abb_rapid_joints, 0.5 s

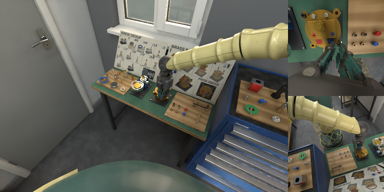R joints 111 -2 52 90 116 55 100, 688 203 839, 0 0 -100, -40 -92 0, 13. Torso joints 625. Camera 120 37 1472, 60 31 -74, 46 -89 0
MoveAbsJ [110.8,-1.7,52.3,90.4,115.8,54.6,99.9], vmax, fine, tool0;
g_MoveTo 13.0;
Set_torso [625.1];

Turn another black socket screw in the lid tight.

MoveAbsJ [106.4,3.6,58.1,92.1,107.6,60.2,44.0], vmax, fine, tool0;
g_MoveTo 14.9;
